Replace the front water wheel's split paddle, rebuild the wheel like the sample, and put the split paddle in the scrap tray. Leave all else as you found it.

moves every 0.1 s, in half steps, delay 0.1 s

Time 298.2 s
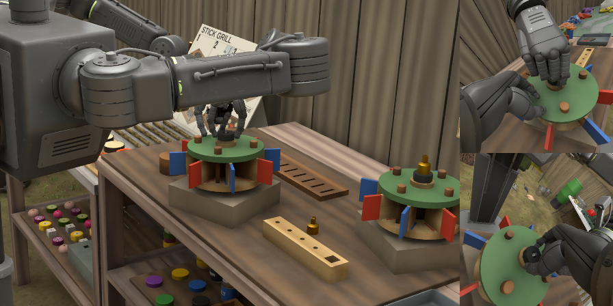C521 R505636629500600500401500511019t513517604i513560605m505536561r492534555l482533549e534581557 L497640642501591458400500498009t513476605i513445605m505463563r492466556l482467550e407573682

R500498496502640501500t504521494i502480494m500500497r500500498l501500498
R499498497503622502500r500500498e494414450
R498498499502600504500m500500497r500500498l501500498
R497498501503582502500t505520494i501480494r500500498l500500498e461386512
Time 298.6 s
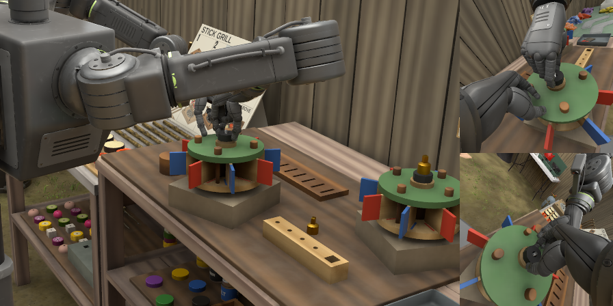C521 R505636629501600499436501577017t511519604i514560605m505536557r492533552l483533547e536570544 L497640642501591458400500498009t512476605i513446606m505463563r492466556l482467550e407573682

R498500499502576501500e451388529
R498500496500574500500m500500498r500500498l500500498e464428523
R498500496499574502500
R498498499502576501500
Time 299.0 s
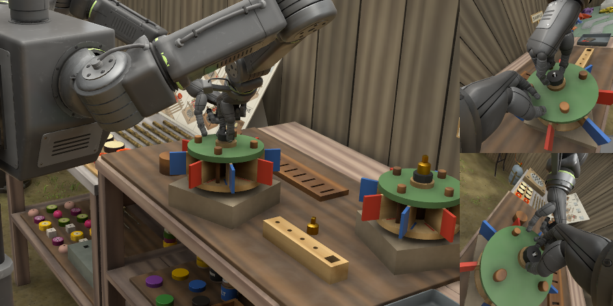C521 R505636629501600500479500598017t512518604i513560605m505536555r492533550l482533545e530552546 L497640642501591458400500498009t512476605i513446606m505463563r492466556l482467550e407573682

R500498500503582499500t505520495m500501499r500501499l500501499
R500498500503604499500e503526539 Li500498500
R500498500500626500500
R499498502500642500500e463500601
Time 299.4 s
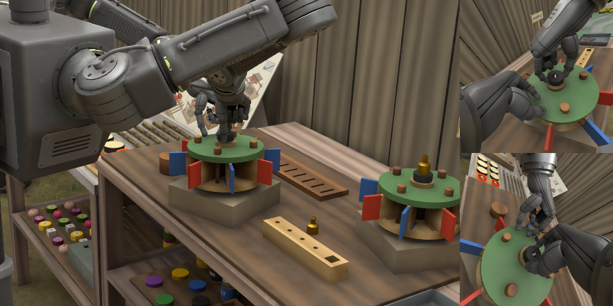C521 R505636629500600500527500596018t512518604i512560605m505537553r492534548l482533543e531556548 L497640642501591458400500498008t512476605i513447605m505463563r492466556l482467550e407573682

R497500501501638498500r499501499l500501500e434468614
R497498498502596497500 Lt500501500
Li499497500
R499498497498516499500
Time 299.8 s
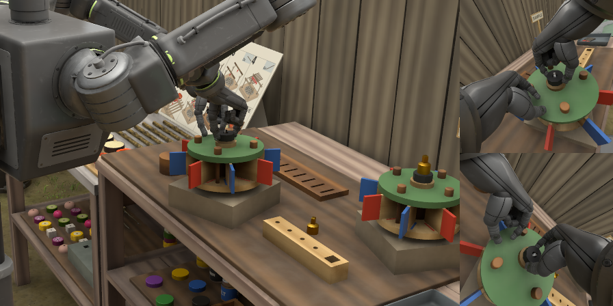C521 R505636629500600501586500551018t512518604i512559605m505537553r492535548l482534543e523552564 L497640642501591458400500498008t512475604i513446605m505463563r492466556l482467550e407573682

Li499498500
hold
hold
R498498499t502515497i502486497r500501500
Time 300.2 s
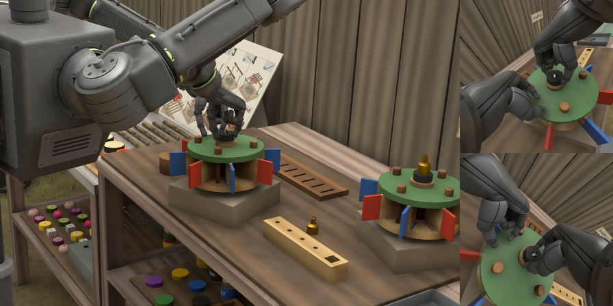C521 R505636629500600500589500545018t513518604i512559605m505537553r491535547l482535543e521552566 L497640642501591458400500498009t512476604i513445605m505463563r492466556l482467550e407573682

R498496499t501504499i501496499 Lt501500500
Rt500499500i500501500r500499500
R498496499500492500500t500499500i500501500r500499500
R498498499500452500500t500498500i500501500e518496464
R499500497500404500500t500498500i500502500e534498429 Li499499501
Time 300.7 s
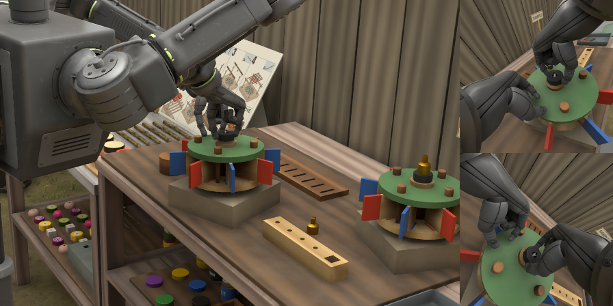C521 R505636629500600500588500547021t512516604i512562605m505537553r491534548l482535543e521552566 L497640642501591458400500498009t513476604i513445605m505463563r492466556l482467550e407573682

R500500496500370500500t500494500i500505500m500500502r500500501l500500501e553518399
R499500495502358501500t500495500m500500505r500500503e561544390
R500498496502372501500t500497500l500499504
R502500497502392501500m500500505r500499505l500499503 Li500499500
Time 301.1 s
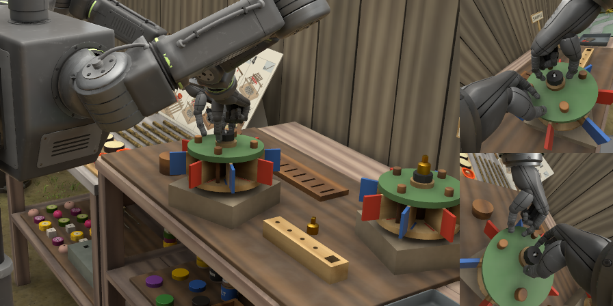C521 R504636629500600499534501594028t512511604i512567605m505537556r492534549l482535544e529554552 L497640642501591458400500498009t513476604i512445606m505463563r492466556l482467550e407573682

R501498498502408501500m500499504e501488478
R499498502502416501500t500501500m500499504r500500504l501499503e512518484
R501496503503418499500r500500502 Lt499500500
R500500500503416499500
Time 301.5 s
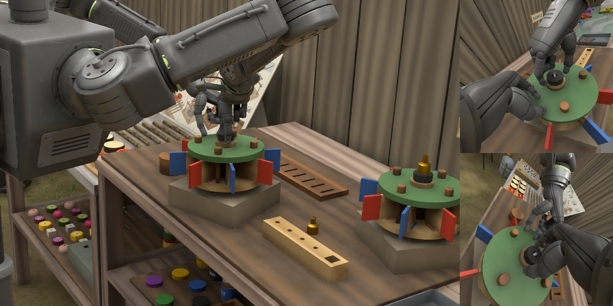C521 R505636629500600499479501598028t512511604i512567605m505536562r492534554l482533548e531555545 L497640642501591458400500498009t513476604i513445605m505463563r492466556l482467550e407573682

R499500497502410501500i501500500r500500501l500500501
R499500497499392502500l500500501
R498500499499372502500 Li499499500
R497500498501358503500e492576578
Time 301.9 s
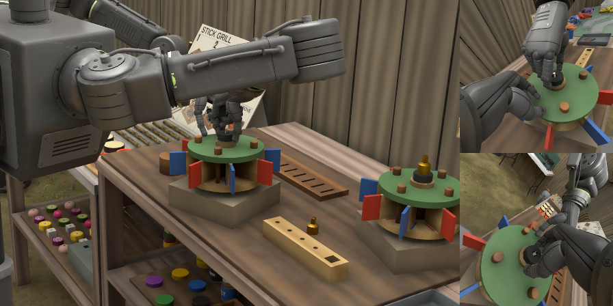C521 R505636629501600499423502564028t512512604i513567605m505536562r492534556l482533550e537575546 L497640642501591458400500498009t512476604i513446605m505463563r492466556l482467550e407573682

R496500500502360504500e476540597
R496498500502400501500
hold
hold
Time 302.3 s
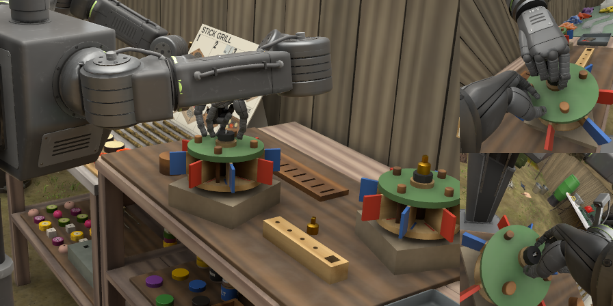C521 R505636629500600501400500507028t512512604i513567605m505536562r492534556l482533550e535581557 L497640642501591458400500498009t512476604i513446605m505463563r492466556l482467550e407573682

R500498496500496500500 Lt500500501
hold
R499500497500500500500 Lt501500500
Li500499501
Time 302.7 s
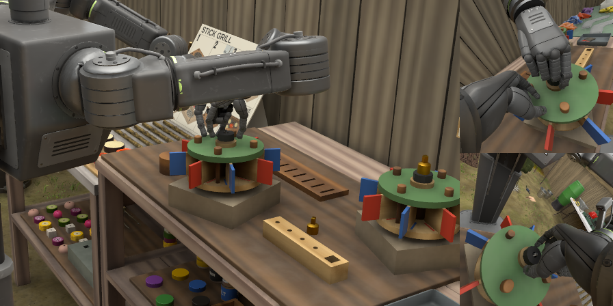C521 R505636629500600500400500503028t512512604i513567605m505536562r492534556l482533550e534581558 L497640642501591458400500498009t512476605i513445605m505463563r492466556l482467550e407573682

hold
hold
Lt499500500
Rt500502500i500499500 Li499499500
R500498500t500505500i500495500
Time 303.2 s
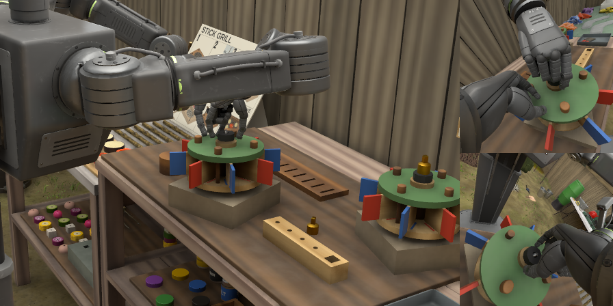C521 R505636629500600500400500503028t512512604i513567605m505536562r492534556l482533550e534580558 L497640642501591458400500498009t513476605i513446606m505463563r492466556l482467550e407573682

hold
Rt500505500i500495500
Rt500504500i500495500
R499500497t500504500
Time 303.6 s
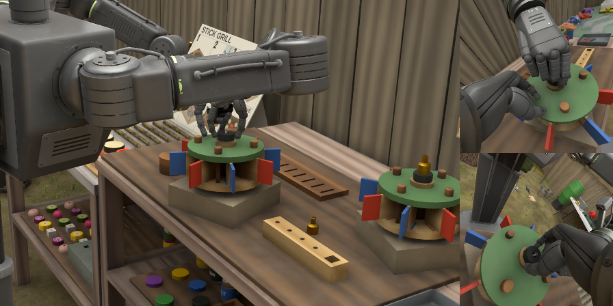C521 R505636629500600500400500503020t512517604i513562605m505536562r492534556l482533550e534580559 L497640642501591458400500498009t512476605i513446606m505463563r492466556l482467550e407573682

R499500497500502500500t500505499i500495499
R499500497500538500500t501513497i501487497m500500498r500500498l500500498
R498500499500586500500t502520494i502480494m500500497e519480435
R501500498501626498500r500500497l501500498
R499500497500640500500t503521494i503480494m500500497l501501498e510430418 Li499499499
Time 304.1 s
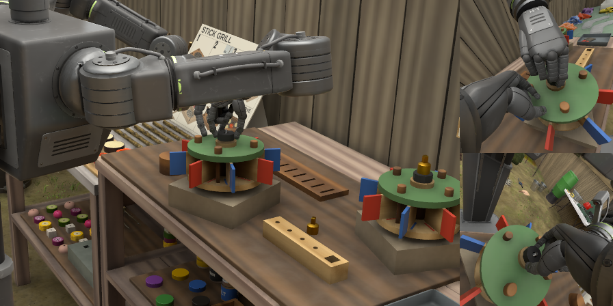C521 R505636629501600500403501523017t512518604i513560605m505536561r492534554l482533548e535580554 L497640642501591458400500498009t512476605i513446606m505463563r492466556l482467550e407573682

R499498497503626502500m500500497r500500498 Li500499499
R498498499503602502500r500500498l500500498
R498498499503584502500m500500497r500500498l500500498e466396506
R498500499502576501500e451384529 Li500500501
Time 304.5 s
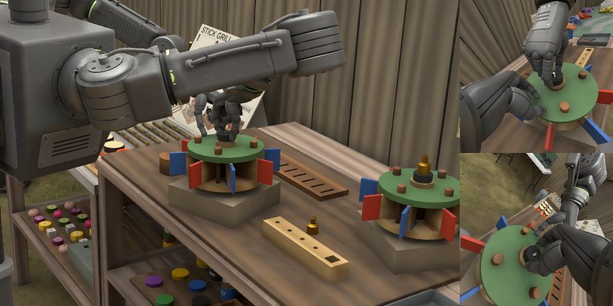C521 R505636629501600500445501583017t512519604i513560605m505536557r492534552l483533546e536567543 L497640642501591458400500498009t512476605i513445605m505463563r492466556l482467550e407574682

R498500496499572502500m500500497r500500498l500500498e455410530
R495500497499570502500e487476511 Lt501500500
R498500499500572500500e517536494
R502498501503574499500m500501499r500501498l500501499
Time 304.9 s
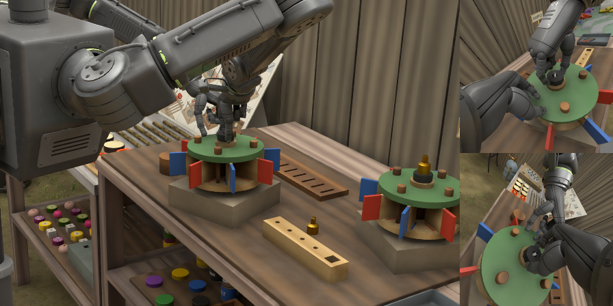C521 R505636629500600499485501599017t512519604i513560605m506536554r492533550l482533544e529552547 L497640642501591458400500498009t512476605i513445606m505463563r492466556l482467550e407574682

R502498501503592499500
R500500500502616501500
R499500502502636501500e474504589 Lt499500500
R499500502500644500500e439464617 Li499499500
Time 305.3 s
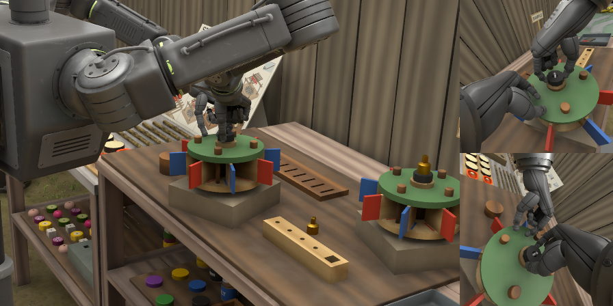C521 R505636629500600500536500593017t512519604i513560605m505537553r492534548l482534543e532559549 L497640642501591458400500498009t513476605i513446605m505463563r492466556l482467550e407574682

R498498499501612498500e431448604
R498498499500566496500
hold
hold
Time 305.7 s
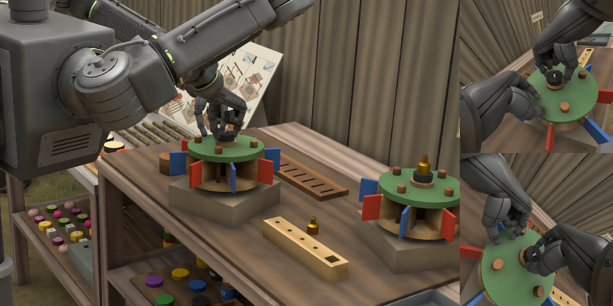C521 R505636629500600501587500550017t512519604i513560605m505537553r492534548l482534543e523553565 L497640642501591458400500498009t512476605i513445605m505463563r492466556l482467550e407573682

hold
R499498497t503519495i502482495r500501500l500501500
R498496499t501508498i500492498
Rt500499500i500501500r500499500l500499500
R498496499500492500500t500499500r500499500l500499500
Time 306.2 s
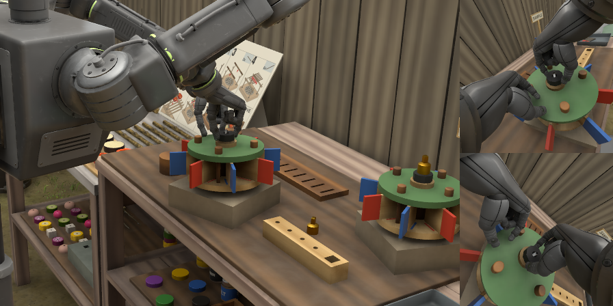C521 R505636629501600500588499547018t512519604i513560605m505537553r492535548l482535543e522552566 L497640642501591458400500498009t512476605i513445605m505463563r492466556l482467550e407573682

R499498497499452502500t500499500i501501500 Lt501500500
R499498497499406502500t500498500i500502500e536502426
R500500496499370502500t500496500i500504500e552520398
R500500496502360501500t501495500i500504500m500499504r500500503l501499503e554536395
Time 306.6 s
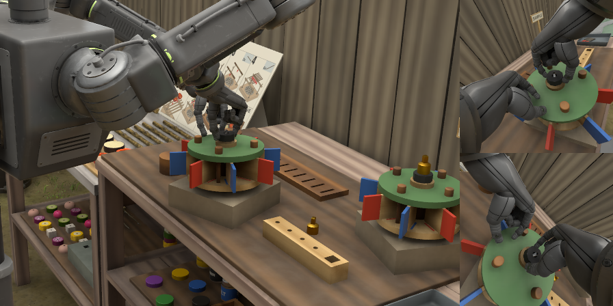C521 R505636629500600499575500566021t512517604i513562605m505537553r492534548l482534543e525552561 L497640642501591458400500498009t513476605i513445605m505463563r492466556l482467550e407573682

R500500496502374501500i500503500m500500505r500499503e542536416
R501500498503392499500m500500506r500500506l501499505 Lt499500500
R500498500502406501500m500500505l500500504e504496477
R499496502502412501500m500500504l500500503e514526483
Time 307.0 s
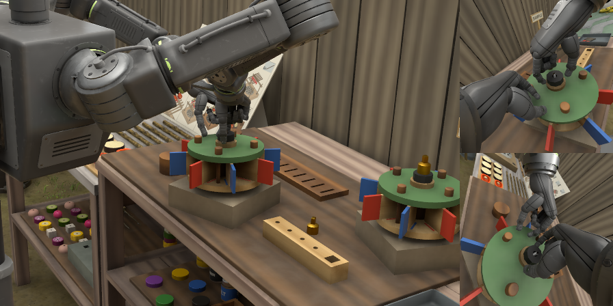C521 R505636629500600499509501600027t512512604i513566605m506537558r492533551l482533546e532557546 L497640642501591458400500498009t513476605i513446605m505463563r492466556l482467550e407574682

R501496503502414501500r500500502
R500498500502412501500m500500502l500500501
R501500498502404501500
R499500497502386501500
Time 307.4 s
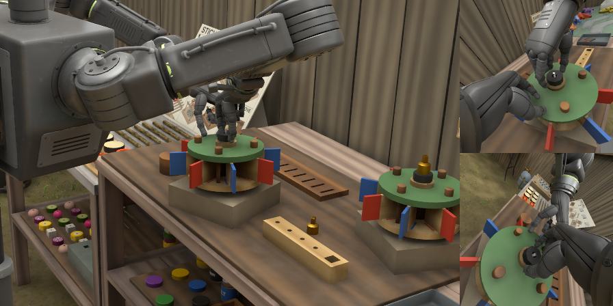C521 R505636629501600499458501591027t513512604i513567605m505537562r492534555l482533549e535564543 L497640642501591458400500498009t512476605i513446605m505463563r492466556l482467550e407573682

R498500496502368501500e501584558
R497500498501356503500
R496500500501370503500e475534596
R496498500501414503500
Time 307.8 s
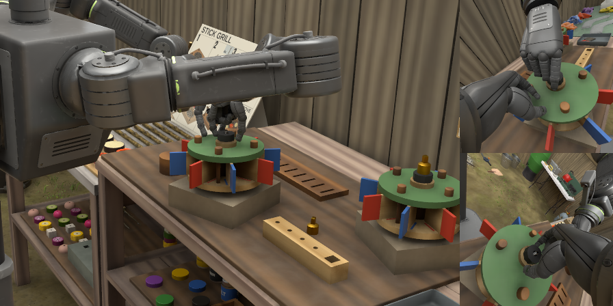C521 R505636629501600500408501540027t513512604i513567605m505537563r492534555l482533550e536579550 L497640642501591458400500498009t512476605i513446605m505463563r492466556l482467550e407573682

hold
Lt500499500
hold
hold
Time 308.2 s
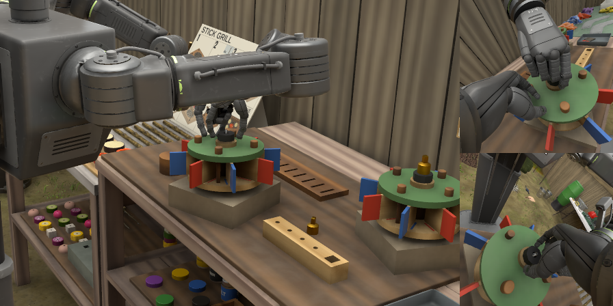C521 R505636629499600500400499503027t513512604i513567605m505537563r492534555l482533550e534581558 L497640642501591458400500498009t513476605i513446605m505463563r492466556l482467550e407573682

hold
R500498500501510498500t500502500i499499500
R498498499501516498500t500505500i499495500
R499498497500516500500i500495500
R499500497t500505500i500495500
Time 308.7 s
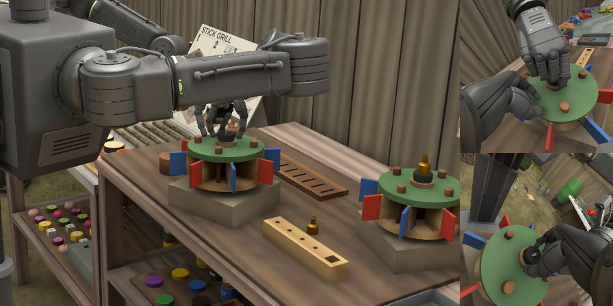C521 R505636629500600500400500507025t513513604i512565605m505537563r492534555l482533550e534581557 L497640642501591458400500498009t513476605i513446605m505463563r492466556l482467550e407573682

Rt500504500i500496500 Lt500500499
R498502499500508500500i500496500
R500500500501546498500e509486468 Li500499500
R500500500501592498500t501510498i502490498m500500498r500500499l500500499
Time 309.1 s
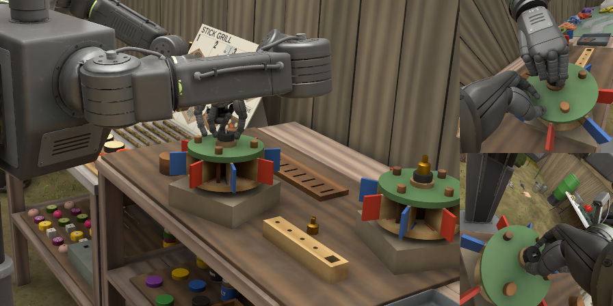C521 R505636629500600500401500512019t513517604i512561605m506537563r492534555l482533550e535581556 L497640642501591458400500498008t513475604i513446605m505463563r492466556l482467550e407573682

R501500498500626500500t502518495i503483495m500500497r500500497l500500498e515446418 Lt500500501
R499498497502636501500t503520495i503480494l501500498
R498498496503620502500t503520495i502479494m500500497l501501498
R497498498503600502500m500500497r500500498l501501498e473394491
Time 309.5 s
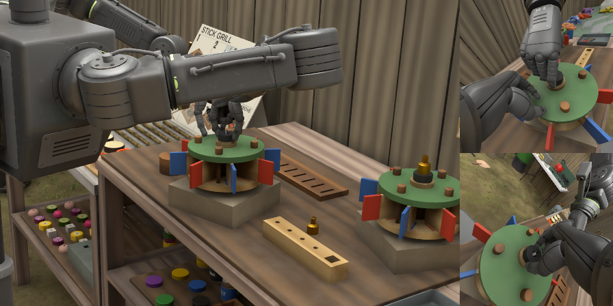C521 R505636629502600499427502568017t512519604i514560605m506537560r492534553l482533548e537573545 L497640642501591458400500498009t513476604i513445605m505463563r492466556l482467550e407573682

R497498498502584501500i501480494r500500498e466402511
R498500496499582502500m500500497r500500498l500500498e477440512
R498500496499586502500e501502503
R498498499502594501500m500500498r500500498l500500498 Lt500501500
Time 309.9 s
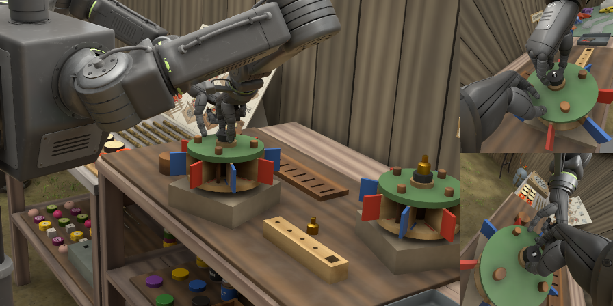C521 R505636629501600499474501597017t512519604i513559605m506537557r492534551l483534546e532557545 L497640642501591458400500498009t513475605i513446605m505463563r492466556l482467550e407574682

R502498501503606499500m500500498r500500498
R502498501503622499500
R499498502503634499500e473498586 Li499499501
R499498502503642499500t503521494m500501499r499501499l500501499e440458616
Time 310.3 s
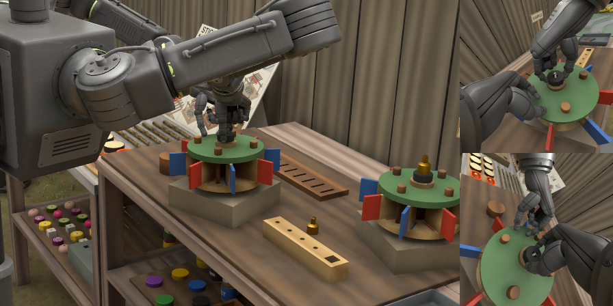C521 R505636629500600499533501594017t512519604i512559605m506537554r492533549l482534544e533562548 L497640642501591458400500498009t513476605i513446605m505463563r492466556l482467550e407573682

R497498501502618497500e427438610
R498498499500574496500
Li500498500
Rt505520494r500501499
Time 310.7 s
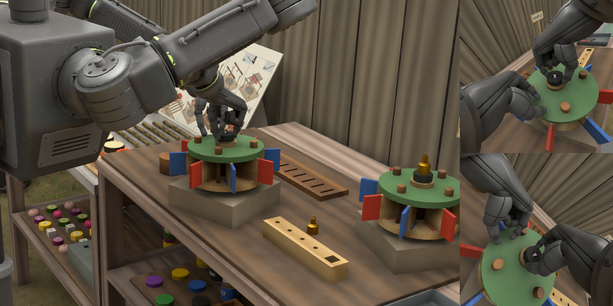C521 R505636629500600501586500551017t511519604i512559605m506538553r491534548l482535543e524554564 L497640642501591458400500498009t513476605i513446606m505463563r492466556l482467550e407573682

hold
Li499498500
R498496499t502511498i502490498e495494501 Lt500499500
Rt499500500i500499500r500499500e492486502
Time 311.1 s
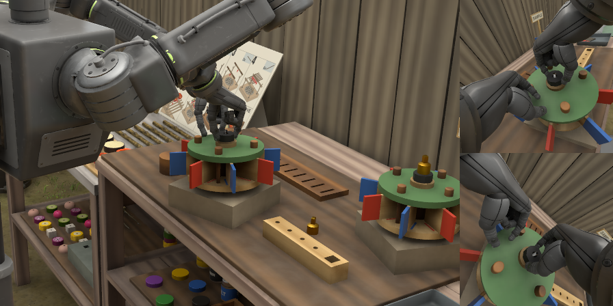C521 R505636629501600500588499547017t512519604i512559605m506538553r492535547l482535543e523554565 L497640642501591458400500498009t513476605i513446605m505463563r492466556l482467550e407573682

Rt499499500i500501500
R498496499t500499500i500501500
R500498500500476500500t500498500i500501500e508494482
R501498498500430500500t500497500i500502500
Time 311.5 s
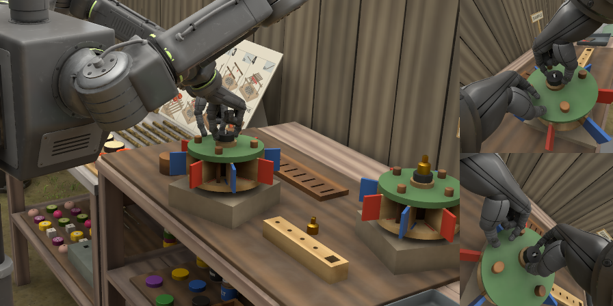C521 R505636629501600500588499547020t511517604i512562605m506538553r492534547l482535543e522552566 L497640642501591458400500498009t513476605i513445605m505463563r492466556l482467550e407573682

R499500497499388502500t500495500i500505500m500499503r500500503l500500502 Lt499500500
R500500496499366502500t501496500m500499506r500499503l500499503e559534393
R500500496500366500500m500499506r500500505l501498503e554546402
R500500496502380501500m500500505r500500504l500499504
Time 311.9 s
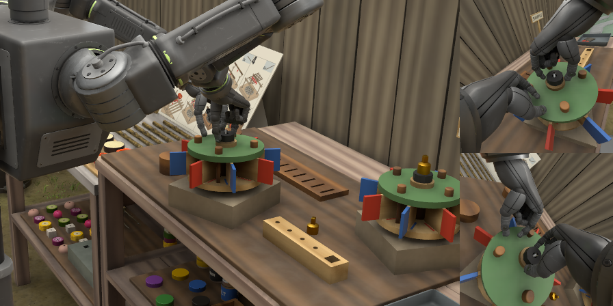C521 R505636629500600499552501585026t512513604i512566605m506537556r492534550l482534545e528553554 L497640642501591458400500498009t513475605i512445605m505463563r492466556l482467550e407573682

R499498497502394501500m500500504r500500503e513506461
R500498500502404501500l500500503e508506477 Li500499501
R501496503504410500500r500500502
R501498503503414502500 Lt500501499
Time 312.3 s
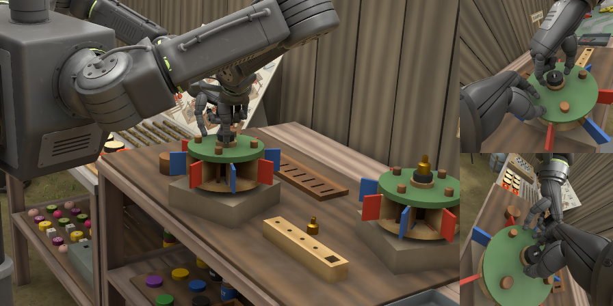C521 R505636629501600498487502599027t512512604i512567605m506536562r492533554l482533549e532556545 L497640642501591458400500498009t513475605i513445605m505463563r492466556l482467550e407573682

R500500500502408501500 Lt500501500i499500500
R499500497500390500500
R499500497502372501500e508594546
R497500498501360503500
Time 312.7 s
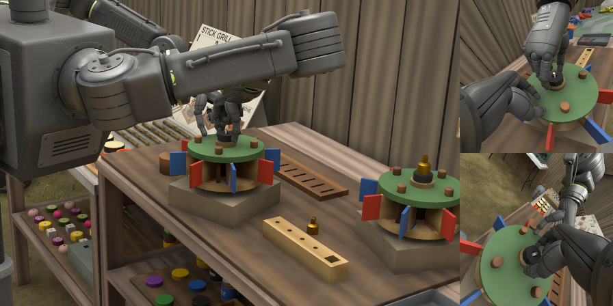C521 R505636629501600499437502578027t512512604i512567605m506537562r492534555l482533550e537571544 L497640642501591458400500498009t512476604i513446606m505463563r492466556l482467550e407573682

R496498500501372503500 Lt501499500
R496498500501414503500 Li500498500
R497498498500458500500 Lt500499500
hold
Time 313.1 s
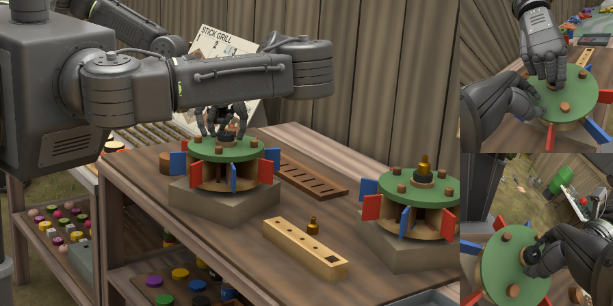C521 R505636629500600500401500516027t512512604i512567605m506537562r492534555l482533550e535582556 L497640642501591458400500498009t513476605i513446606m505463563r492466556l482467550e407573682

hold
Li499499500
hold
R500500500500498500500t500504500i500496500
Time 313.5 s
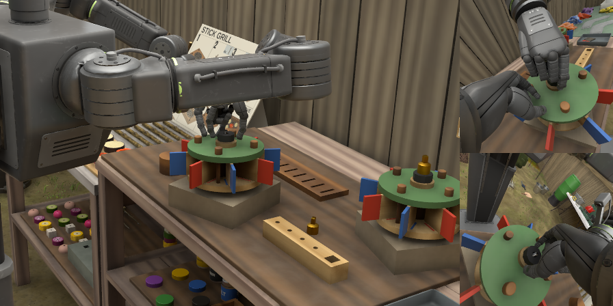C521 R505636629500600500401500510027t512512604i512567605m506537562r492534555l482533550e535582557 L497640642501591458400500498009t513476605i513446605m505463563r492466556l482467550e407573682

R499498497500494500500t500505500i500495500
R499498497500492500500t500505500i500494500e496494511
Rt500504500i500494500
Rt500504500i500494500 Lt500501500
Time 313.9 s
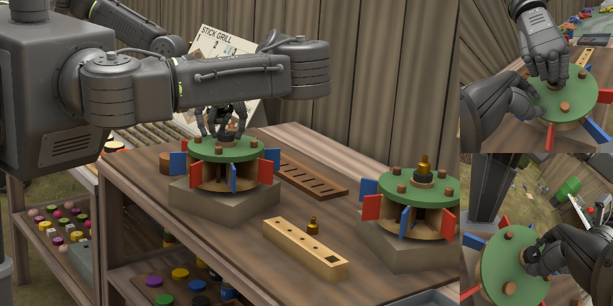C521 R505636629500600500400500507020t512516604i512562606m506537562r492534555l482533550e534581558 L497640642501591458400500498009t513476605i513446605m505463563r492466556l482467550e407573682

Rt500504500i501499500
R499500497500514500500t500505499i501493498
R499502497501556498500t501512497i502485496m500500498r500501498l500500498
R499502497501602498500t502519495i503477493m500500497r500500497e521476424
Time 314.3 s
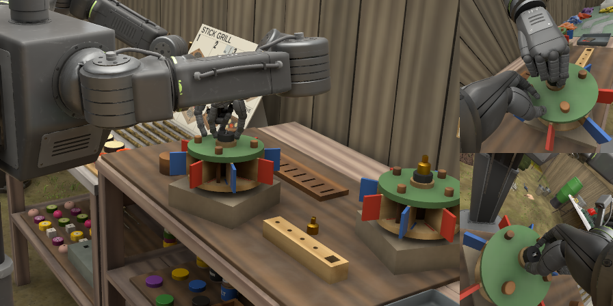C521 R505636629500600500400500508018t512518605i512561606m506537562r492534555l482533550e534581558 L497640642501591458400500498009t513476604i513446605m505463563r492466556l482467550e407573682

R499500497501632498500t503520494l501500498
R499498497502636501500m500500497r500500498l501501498e506430430
R499498497502616504500m500500497r500500498e493416457
R498498499505596503500t503520495r500500498l500500498e475394491 Lt499501500
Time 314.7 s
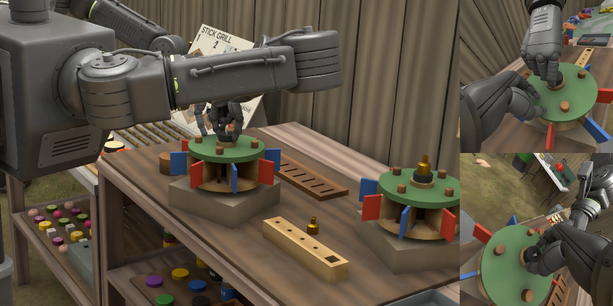C521 R505636629502600499427502568017t512519604i512559605m506537559r492534552l483533547e537574545 L497640642501591458400500498009t513476604i513445605m505463563r492466556l482467550e407573682

R498500499503582502500m500500497r500500498l500500498
R498500496500578500500e457402526
R496500495499576502500m500500498r500500498l500500498e484466512
R498500496499578502500m500500498r500501498e510524499
